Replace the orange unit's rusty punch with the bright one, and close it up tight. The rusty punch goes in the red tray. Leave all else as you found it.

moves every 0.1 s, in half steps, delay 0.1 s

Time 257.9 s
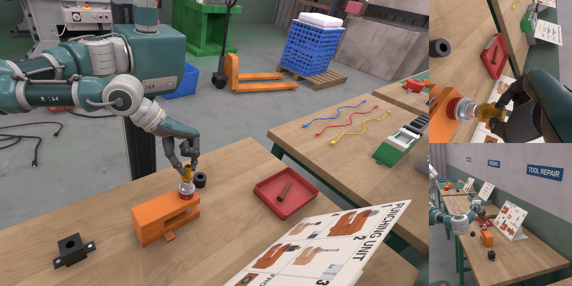C538 R496599349533583454581500558005t515533623i516561625m507545563r490542556l478542551e382563350

R502512504
R502512504
R501510503t501509497i501491497
R501506503t500503499i500497499
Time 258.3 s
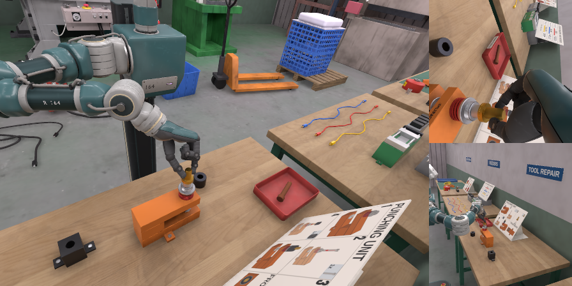C538 R497601349533583454581500558005t515533623i516561625m507545563r490542556l478542551e382564349

R501502503t500499500i500501500
Rt500499500i500501500
Rt500498500i500502500
Rt500498500i500502500
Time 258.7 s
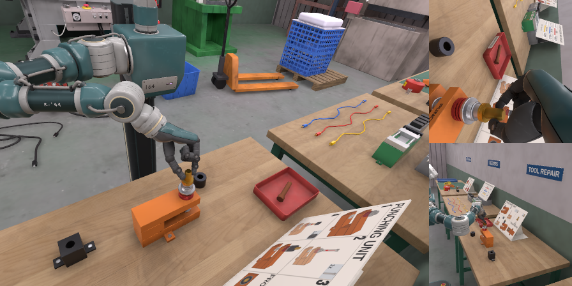C538 R497602349533583454581500558007t515531624i516563625m507545563r490542556l478542551e382564349

Rt500494500i500506500m500499502r500499501l500499501
Rt500493500i500506500m500499506r500497503l500498504
Rm500498507r500499506l500499503
Rt500496500i500503500m499499507r500499505l501498503
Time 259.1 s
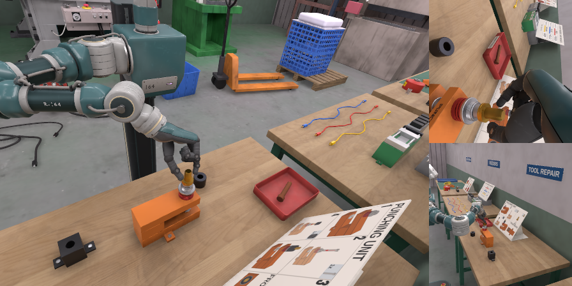C538 R497602349533583454581500558016t515525624i516569625m507544567r490540558l478540554e382564349

Rt500498501m499500505l501499504
Ri499501501m500501504r500500502
R501490503i499500500r500500502l500501503
R501478503r500500502l500500502
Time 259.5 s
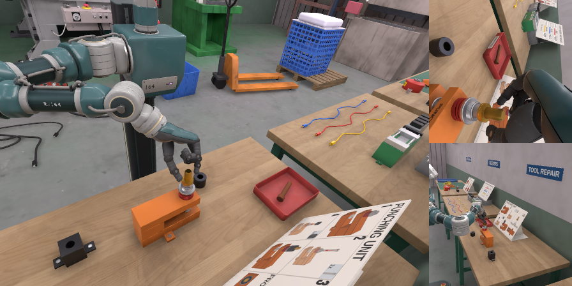C538 R497602349533583454581500558020t515522625i515572626m506543573r490540563l479539558e382564349

R501460503r500500502
R499450504r500500502
R501452503
R501468503
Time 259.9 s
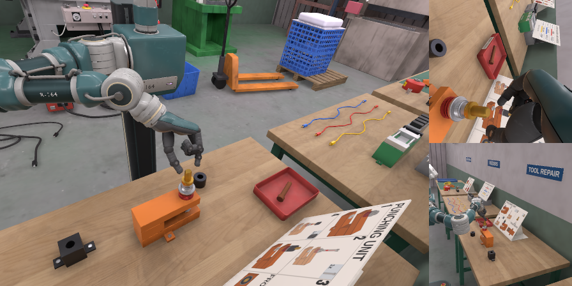C538 R496594349533583454581500558020t515522625i515571625m507544574r490540566l478539559e383562349

R502484504
R501494503
hold
hold
hold
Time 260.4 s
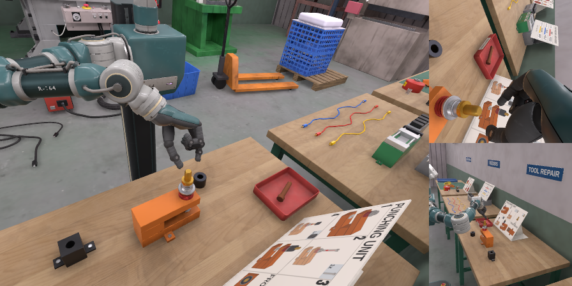C538 R496591349533583454581500558020t515522625i515571625m507544574r490540566l478539559e383561349

Rt500496501i501505502m499500505
Rt500486501i502515502m498504521
Rt500475500i504526500m498524542
Rt500471498i504524499m500555544
Rt500479497i506518497m501552527
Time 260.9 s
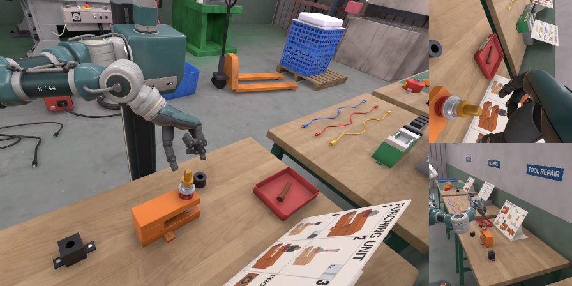C538 R496591349533583454581500558055t515504626i518592627m505556609r490540566l478539559e383561349

Ri505509498m501537507
Rm501516500
hold
hold
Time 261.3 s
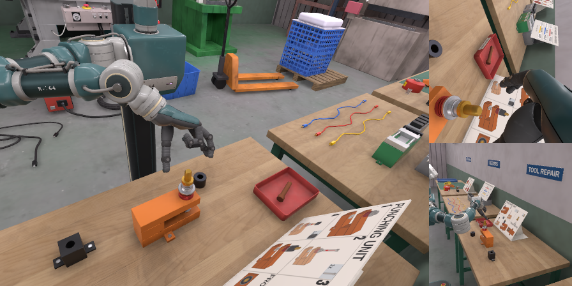C538 R496591349533583454581500558096t515488623i524606624m506605625r490540566l478539559e383561349

hold
R501500506t500502501i500498501
R505500513503502502500t500511501i500491501m500494500
R511498527507504505500t500516501i500486501m500489500
R518496549513504509500t500513500i500488500m500489500
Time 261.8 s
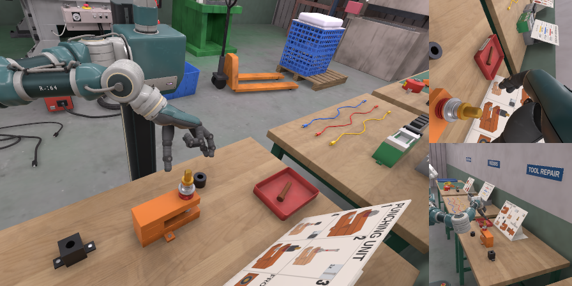C538 R497591350532584455582500557090t515495624i524599626m506603625r490540566l478539559e383561349

R524496567520506514500t500511500i500490500m500488500e547478484
R532498585528508516500i500490500m500488500e561472481
R535502594531510519500t500506500i500495500m500489500
R534522589534512521500i500496500m500495500
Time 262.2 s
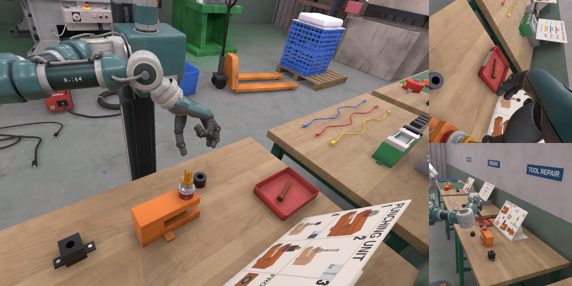C538 R502591364521592468585499553062t515509624i524584626m506587626r490540566l478539559e393556346

R528546575536512522500t500503500i500499500m500500499
R519574550536512522500t500507500i500496500m500498500r500501498l500501499
R511590530532510517500t500502500i500499500m500498500r500501500l501500500
R506600516524508511500t500499500m500499500r500500501e515546496
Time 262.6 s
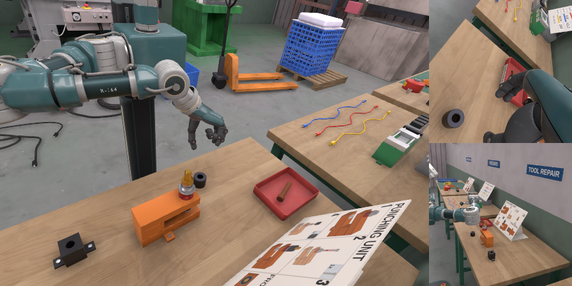C538 R507602378505599491589500546053t515514624i524581626m506583625r490540565l478539559e407557343

R503602509514504507500i500501500l500500501
R501596506
R501584506
R499560504t500499500
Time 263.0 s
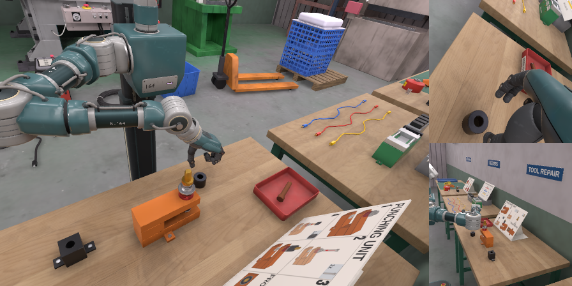C538 R507623380500600500590500544055t515512624i524582626m506583625r490540566l478539560e410567342

R501536503
R499516502
R501506503
R501500503
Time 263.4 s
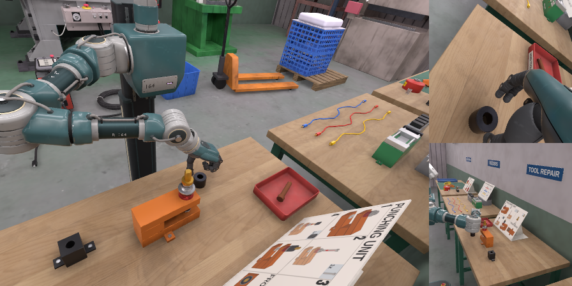C538 R507630380500600500590500544056t515511624i524582626m506583625r490540566l478539560e410572342

hold
R501500503t500501500i500499500m500498500
R499508502t500505500i500498500r500500499l501500499
R497518501t500501500i500499500
R497532501
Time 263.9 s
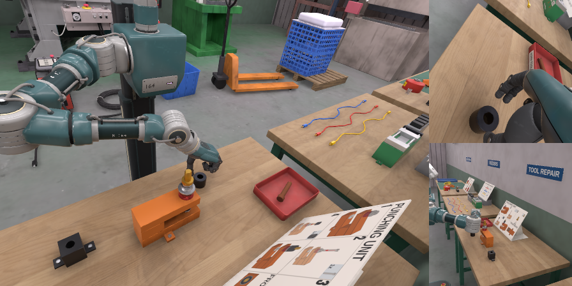C538 R507631380500600500590500544052t515514624i524581626m506581625r490540566l479539559e410572342

R496542502e499516502
R498538503l500500501
R499526502t500503500i500497500m500497500
R501514503t500508500i500492500m500492500
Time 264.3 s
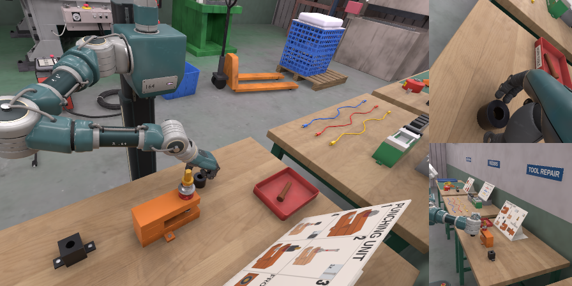C538 R506638379500600500590500544053t515513624i524581626m506581625r490540566l479539559e410575342

R501508503t500512500i500488500m500488500
Rt500504500i500498500m500498500
Rt501515497i499494498m500495498r500500498l500500498
Rt503530491i498487496m500488495r500500497
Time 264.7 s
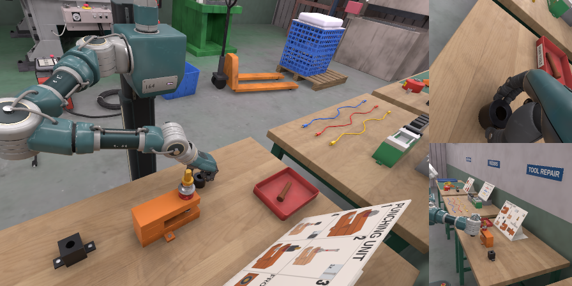C538 R506640379500600500590500544039t515520625i524574626m506574625r490540566l479539560e410576342

Rt504539485i498481494m500482493r500500497l501500497
Rt504537486i498481495r500500497
Rt504539484i498478494m499479493r500500497l501500497
R501496503r500500497
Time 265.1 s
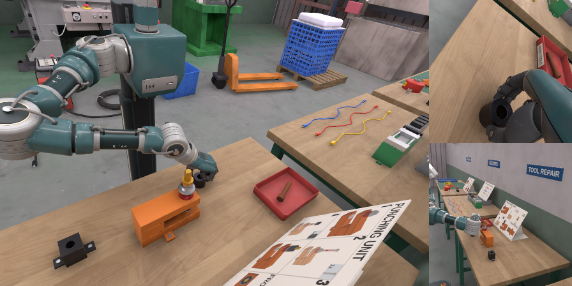C538 R506640379500600500590500543035t515523624i524573625m506573624r490540562l479539557e410576343

R501488503t504538485m500480493r500500497l500500498
R501476503t503535487i497480495m500482494r500501497l500500498
R501452503t503533488i497482495m500483494l500500498
R501430503500498500500t503530490i497483496m500485495l500501498
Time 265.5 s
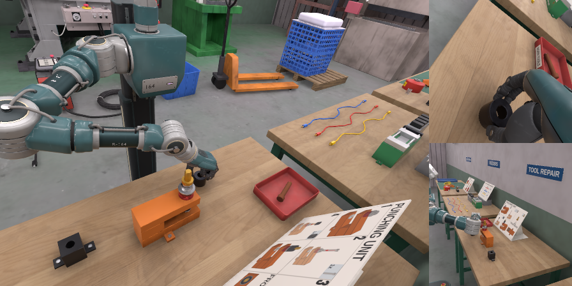C538 R506637379500600500590500544035t515523624i524572625m506573625r491540558l479539554e410576342

R501408498500492500500t503528491i498484496m500486495r499501499
R499398494500482500500t502526492i498485497m500487496r499501499l500501499e497452498
R497392491500474500500t502525492l500501499
R498392489500468500500t502525493i498486497r500501499
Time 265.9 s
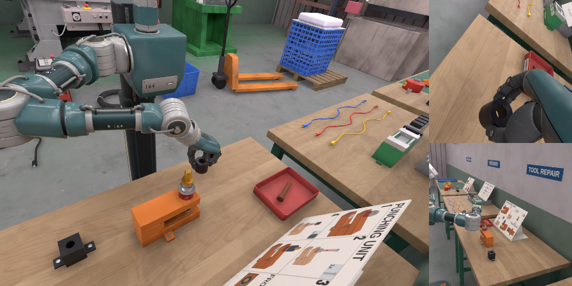C538 R506618378501600500586500551035t515522624i524573625m505573625r490541557l479541552e409568342

R497392486501462503500l500501499
R496396481501458503500
R492410463502450501500t502527492i498485496r500501499
R485428444500442500500e527486499
